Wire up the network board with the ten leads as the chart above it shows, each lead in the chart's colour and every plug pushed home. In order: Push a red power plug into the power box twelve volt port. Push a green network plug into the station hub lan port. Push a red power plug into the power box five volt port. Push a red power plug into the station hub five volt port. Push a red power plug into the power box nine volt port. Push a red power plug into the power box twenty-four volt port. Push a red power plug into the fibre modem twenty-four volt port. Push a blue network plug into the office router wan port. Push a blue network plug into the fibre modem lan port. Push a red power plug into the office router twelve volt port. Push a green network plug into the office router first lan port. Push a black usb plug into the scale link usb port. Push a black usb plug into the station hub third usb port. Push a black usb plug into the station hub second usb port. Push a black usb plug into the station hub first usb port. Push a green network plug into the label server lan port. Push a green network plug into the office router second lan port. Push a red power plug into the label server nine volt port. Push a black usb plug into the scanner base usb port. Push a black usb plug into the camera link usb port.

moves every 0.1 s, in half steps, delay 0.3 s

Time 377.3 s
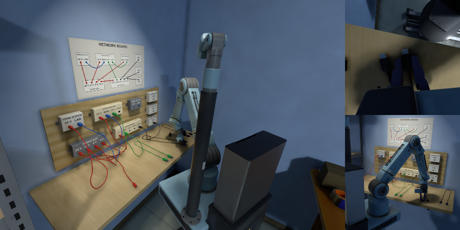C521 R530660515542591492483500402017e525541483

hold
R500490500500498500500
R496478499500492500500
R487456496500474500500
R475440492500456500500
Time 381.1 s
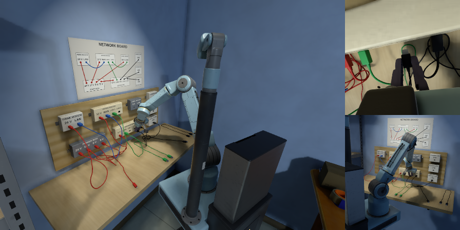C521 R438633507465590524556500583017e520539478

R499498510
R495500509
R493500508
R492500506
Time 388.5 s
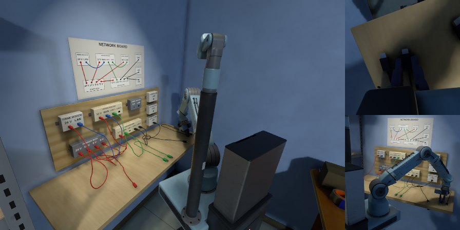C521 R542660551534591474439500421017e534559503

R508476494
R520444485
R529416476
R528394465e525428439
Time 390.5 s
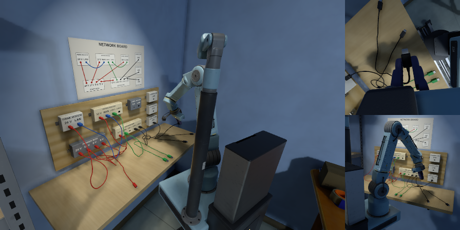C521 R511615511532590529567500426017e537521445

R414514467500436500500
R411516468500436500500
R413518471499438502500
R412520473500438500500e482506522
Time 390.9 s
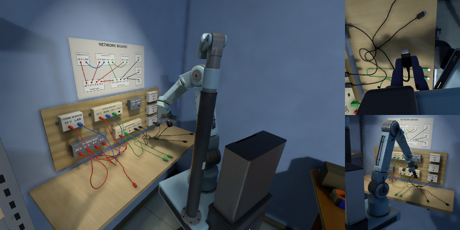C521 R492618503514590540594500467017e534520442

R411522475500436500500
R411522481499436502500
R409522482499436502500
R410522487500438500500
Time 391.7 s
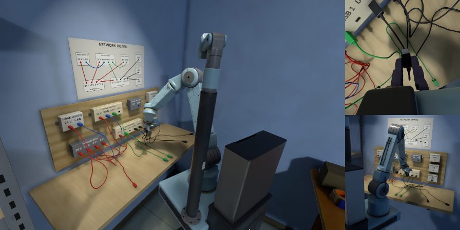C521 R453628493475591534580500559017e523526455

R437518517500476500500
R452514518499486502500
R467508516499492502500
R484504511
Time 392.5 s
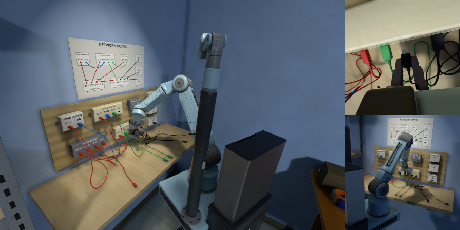C521 R431634497464590523556501583017e514538472

hold
R501500503
R503498505
R504498508
R503498509
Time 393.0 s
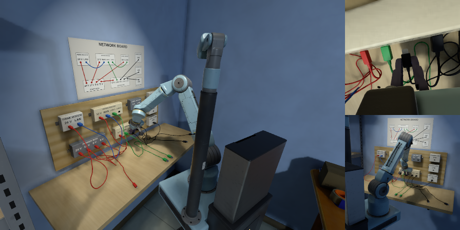C521 R431634497464590524556500583017e514538472

R501498509500498500500
R499498508
R497498508
R495500509
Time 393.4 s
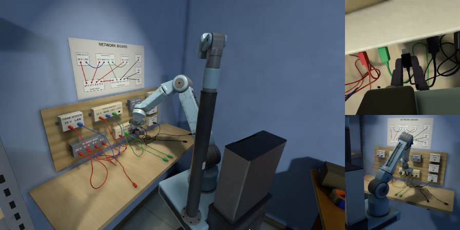C521 R432633499464590524555500583017e515538473

R494500506
R492500506
R490498505
R489500507
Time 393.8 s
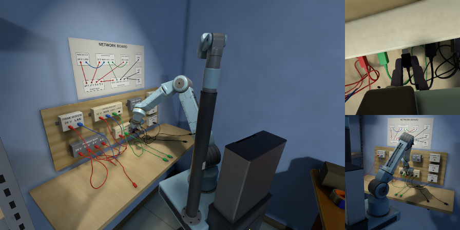C521 R431633501464590524555500583017e514539475

R489500507
R487500508
R486500510
R484500511
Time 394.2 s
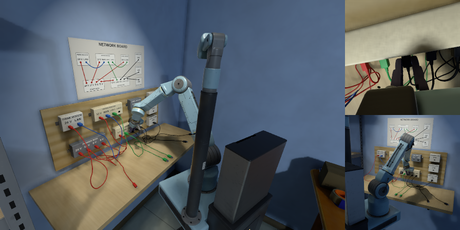C521 R429633502465591523555500583017e513540476

hold
R494500504
R497500501
R503500499
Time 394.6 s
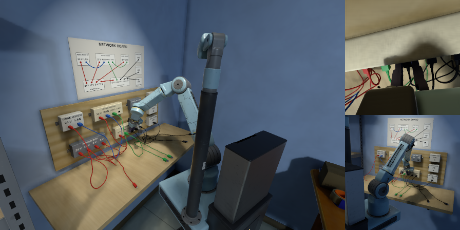C521 R428633503465591523555500583017e513541476

R503500497
hold
hold
R503500499498500499510
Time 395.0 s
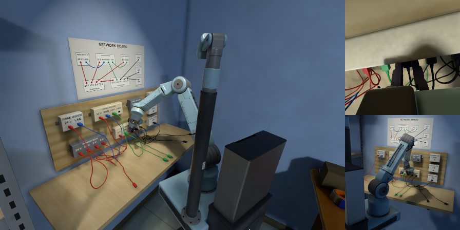C521 R428633503464590524555500584017e513540476

R501500498498500499508
R499498497
R499496497
R506492494
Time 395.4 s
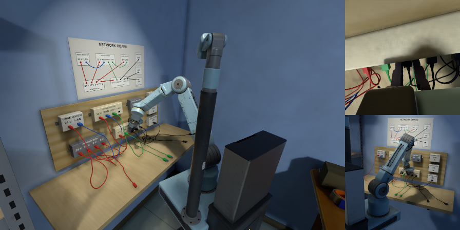C521 R428633502464590523555501584025e513541476

R516484489500504500500
R537472479500516500500
R557460468500530500500
R564460466500550500500e525452424
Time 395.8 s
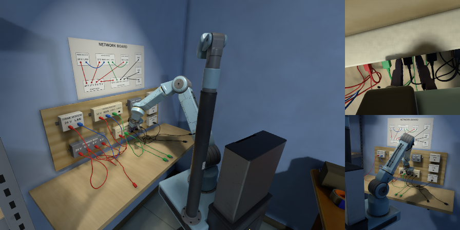C521 R430631501464590524556501583025e515539474

R563468470501566498497e513462424
R563474475501576498500
R563476475500576500500
R563478475498576499500
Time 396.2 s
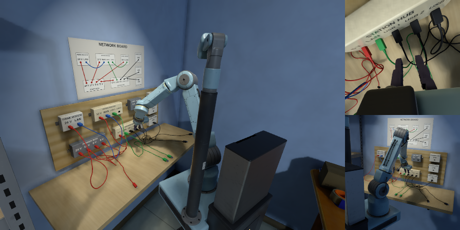C521 R443623494475590535581500558023e520529458

R563478475498576499500
R565478475501576498500
R565480475501576498500
R566482473498578499500
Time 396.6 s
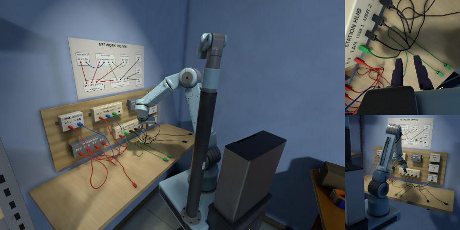C521 R457618489497590542600501504022e522524447

R566484473498576499500
R565486475499576497500
R565486475499576497500
R568488474500576500500
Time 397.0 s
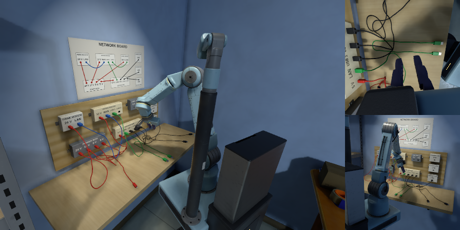C521 R471613483521591537586501449022e525522441

R568492474500578500500
R567498476498578499500
R564506479498576499500
R561516480498576499500
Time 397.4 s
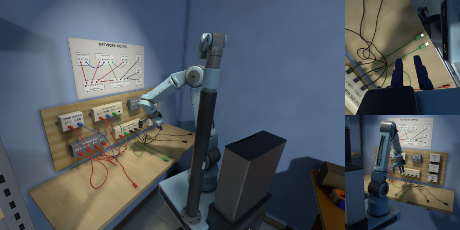C521 R486611478538591519544501410022e529520438

R554526482500576500500
R544542487500576500500
R534556492498572499500
R520576498498560499500
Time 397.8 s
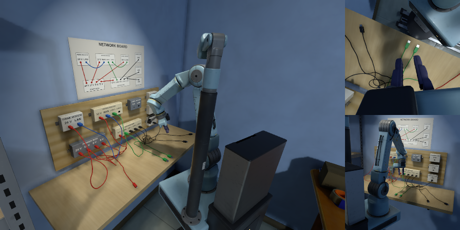C521 R499614473542591495487500401022e533520438

R508592503500546500500e466522569
R500600506500526500500
R496596507
R492578504
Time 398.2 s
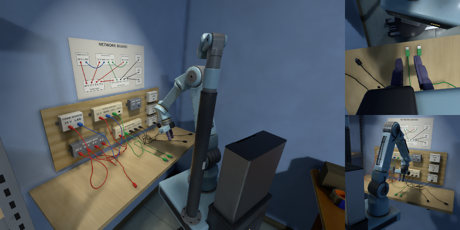C521 R504631473535590476444500417022e528523449

R494554504
R497532503e475516513
R497514501e484506499
R498504499
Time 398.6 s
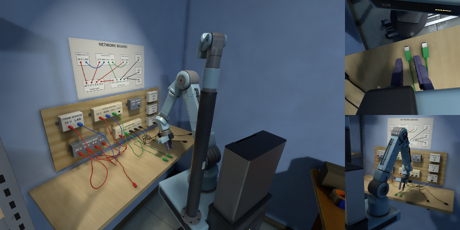C521 R504648474535590474441500420022e518530461

hold
hold
hold
R500504500
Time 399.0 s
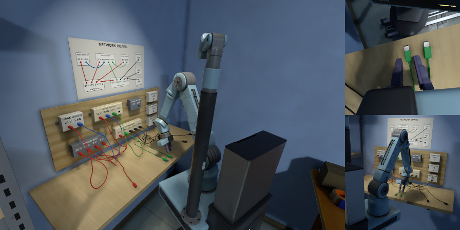C521 R503650474534590475441500419022e516531462

R500512500e485506499
R497524501e472512501
R498532499e464518507
R500532500e468518508
R500528500e474516508
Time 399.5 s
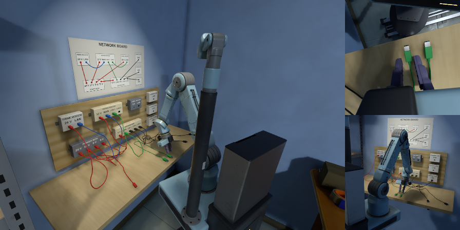C521 R503653474534590475441500419022e512533462

R500518500e480510502
R500508500500500500478e488504498
R500502500e495502496
hold
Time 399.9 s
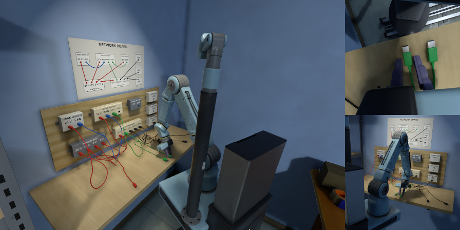C521 R503659474534590475441500419022e506536463

hold
hold
hold
hold
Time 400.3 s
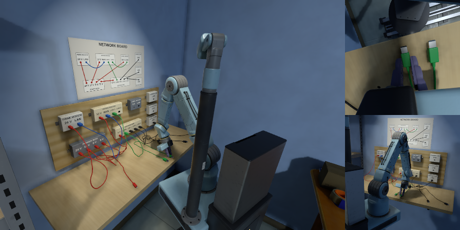C521 R503659474534590475441500419015e506537463

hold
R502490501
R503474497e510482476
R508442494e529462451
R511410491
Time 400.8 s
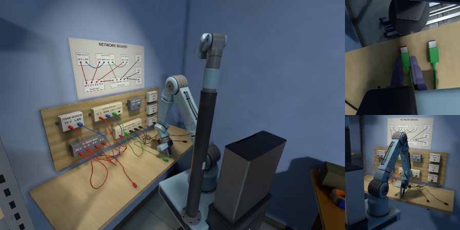C521 R503659474534590475441500419015e506536462

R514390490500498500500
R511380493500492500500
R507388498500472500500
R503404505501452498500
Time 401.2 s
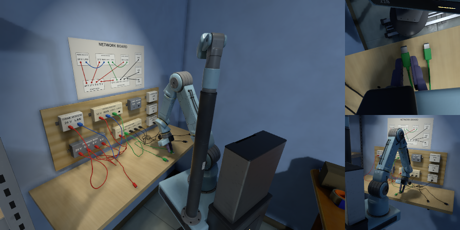C521 R505643473534591475441500419016e518526449

R497418509499436497500
R491430514499428497500
R485436520501426498500
R479440525501424498500
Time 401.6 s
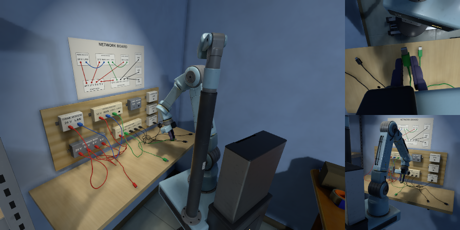C521 R506620473539591485464500407015e532520436

R472444528500424500500
R465448530502424501500
R459456535502424501500
R454462537500426500500
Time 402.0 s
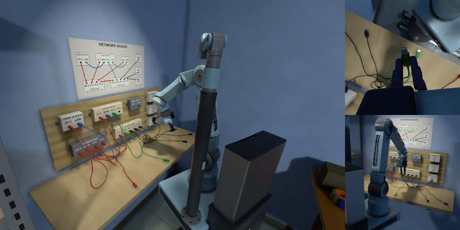C521 R502606478541591508520500402015e538518430

R449468540500424500500
R444474540502424501500
R444480540502426501500
R442484542500426500500
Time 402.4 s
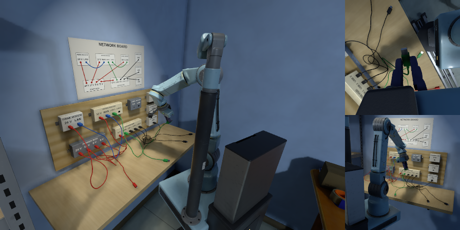C521 R493597485530591529570500429015e540518428

R440488541499426502500
R441490539501426503500
R441494539501426503500
R439496537500426500500
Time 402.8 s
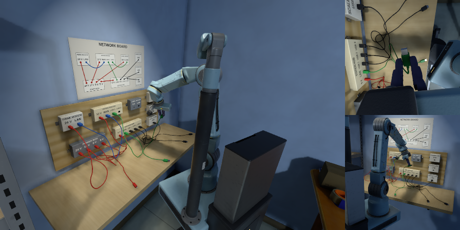C521 R480592494509591541598499479015e539518430

R442498535500430500500
R445498532501434503500
R444500534501436503500
R442504535499440502500
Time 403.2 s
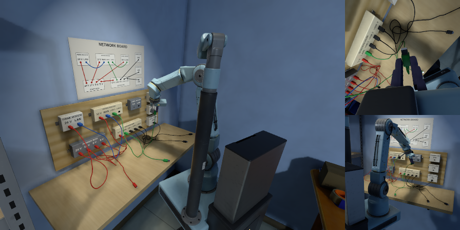C521 R467591502486591540594499535015e534519434

R444504534497452501500
R447504533499464502500
R455504527499478502500
R466504520500488500500
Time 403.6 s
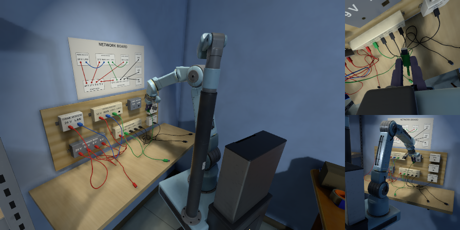C521 R454591510469591529568499573015e528522444

R480502515500494500500
R489502507
hold
hold
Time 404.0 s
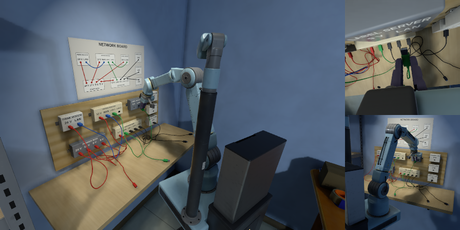C521 R446592515465591524556500583015e523525451

hold
hold
hold
hold
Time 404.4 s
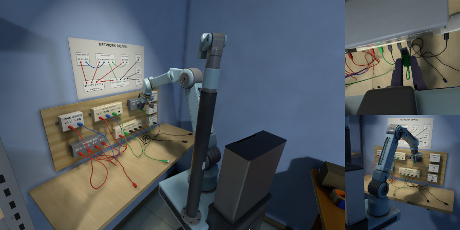C521 R445592516465591524556500583015e522525451

hold
hold
hold
hold
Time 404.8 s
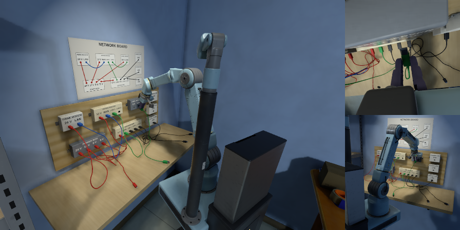C521 R445592516465591524556500583015e522525451

hold
hold
hold
R500498500499500497500
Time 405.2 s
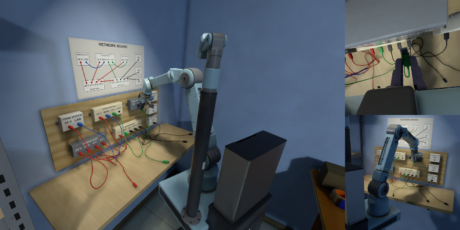C521 R445592516465591524556500583015e522525451

R500496500496500494500
R500496500492500491500
R502496501488500485500
R499496502487498483500
R499496502487498481500
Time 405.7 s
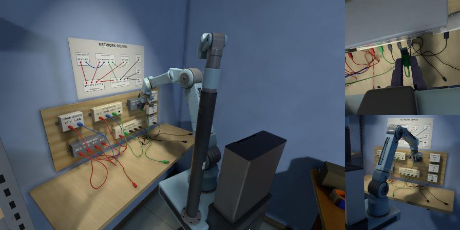C521 R445591516468592522556500583015e521526452

R500496500487500481500
R498496499487500483500
R497496501487498483500
R499498502488498485500
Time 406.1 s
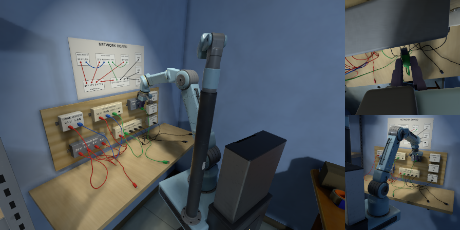C521 R445590516480597512555501583015e516529456

R499498502493500489500
hold
R498498499499500497500
hold
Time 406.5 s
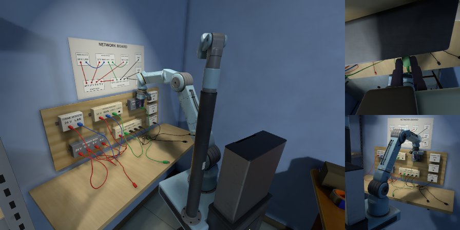C521 R445590516492600503555502583015e510533461

R500502500
hold
hold
hold
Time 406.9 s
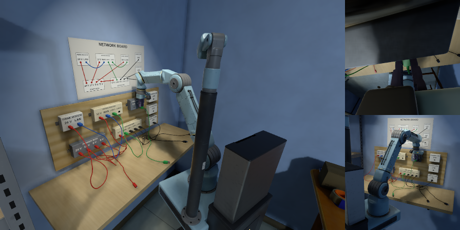C521 R445590516494600503555501583015e510534461

hold
R499500502
R503498505
R504498508499500502500
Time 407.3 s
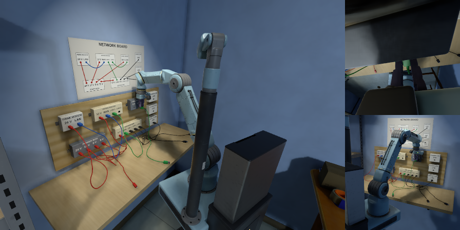C521 R445590516493600503555501583015e510534461

R503498509
R501498509
R501500509
R499500508
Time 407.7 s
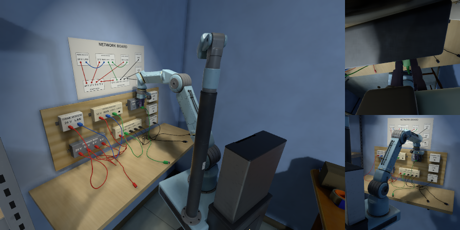C521 R445589518493600502555502583015e510534462

R497498509497500501500
R495498509
R496500507500500500500
R492500504
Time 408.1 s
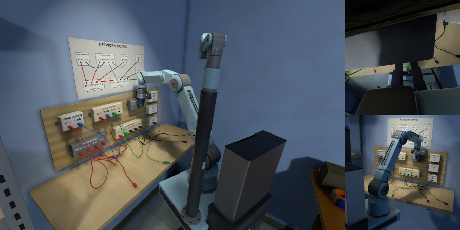C521 R445589520492600502555503583015e509535463

R490500505
R491500508
R492500506
R489500507
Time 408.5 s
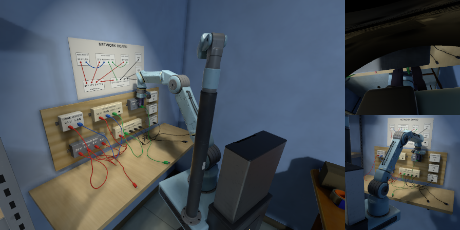C521 R443589521492600502555503583015e508536465

R489500509
R489500507
R487500508
R484500511
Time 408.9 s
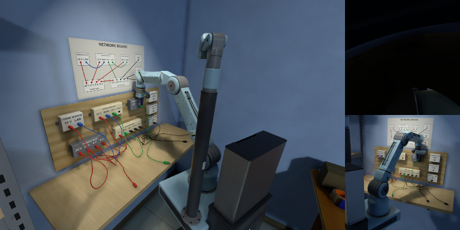C521 R442589522493600501555503583015e506538466

R481502513
hold
R492500506
R497500503
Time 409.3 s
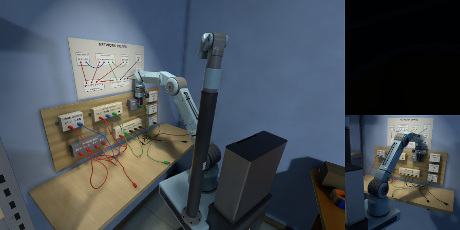C521 R441589523494600500556503583015e504540468

R500500500
R501500498
hold
hold
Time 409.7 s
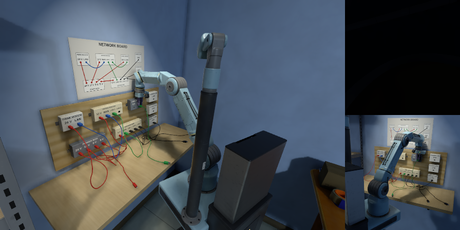C521 R441589523493600501555503583015e505539467

hold
R501500498500500500510
R501500498500500500508
hold
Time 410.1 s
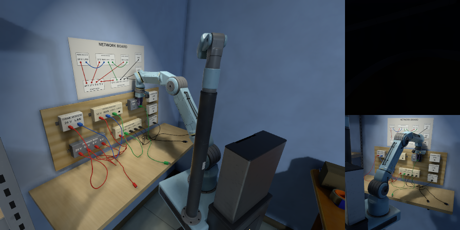C521 R441589523492600502555503583015e506538466

hold
hold
R498498499
R501494496
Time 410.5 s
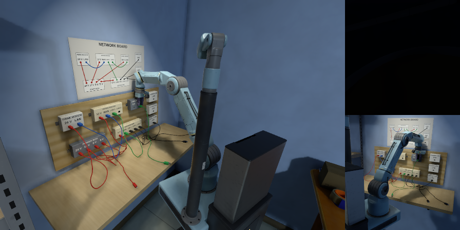C521 R441589523492600502555503583023e506538466

R509488491
R528480478500506500500
R553476461501518503500
R568482447503534503500
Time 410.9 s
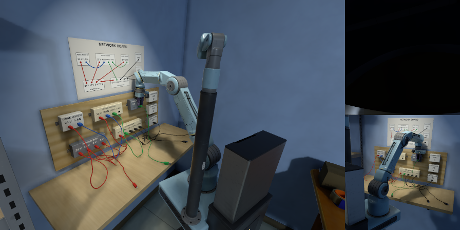C521 R442588522492600502555503583023e507537465

R570498441505552504500
R564516441507564504500
R559526442507568504500
R557534443508568503500
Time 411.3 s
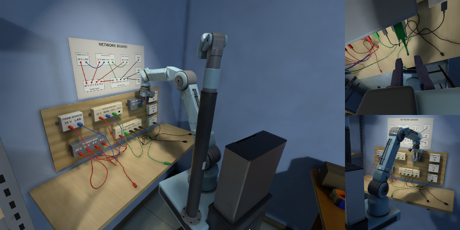C521 R455585511491599507574503567023e519526452

R553540444508566501500
R548544444509566499500
R546546446507566498500
R544550449507564498500e517494468
